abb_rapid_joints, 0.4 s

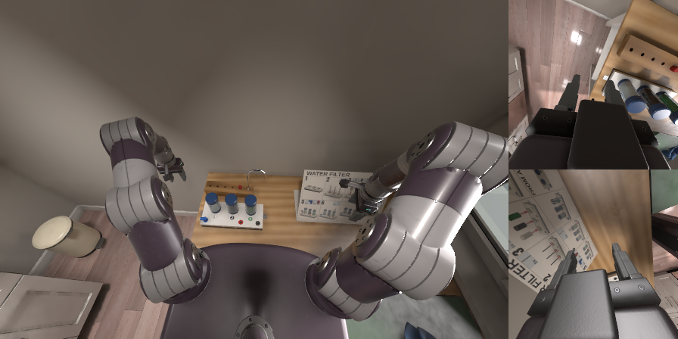R joints 34 12 35 108 0 25 69, 331 -364 280, 0 0 -100, -98 22 0, 68. L joints 28 42 24 78 0 36 -19, 465 401 223, 0 0 -100, 16 -99 0, 48. Torso joints 871. Base. Camera 20 5 938, 59 4 -81, 7 -100 0
T_ROB_R: MoveAbsJ [33.5,11.7,34.6,108.4,0.4,25.0,68.7], vmax, fine, tool0;
T_ROB_R: g_MoveTo 67.9;
T_ROB_L: MoveAbsJ [27.9,41.7,24.0,78.1,0.0,35.9,-18.7], vmax, fine, tool0;
T_ROB_L: g_MoveTo 48.3;
Set_torso [871.0];
Set_base [0.0,0.0,0.0];

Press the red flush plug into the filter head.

T_ROB_R: MoveAbsJ [33.9,10.9,34.8,109.2,0.6,24.6,68.1], vmax, fine, tool0;
T_ROB_L: MoveAbsJ [28.2,40.9,24.4,79.0,0.2,35.4,-19.1], vmax, fine, tool0;
Set_base [34.2,2.1,-0.1];
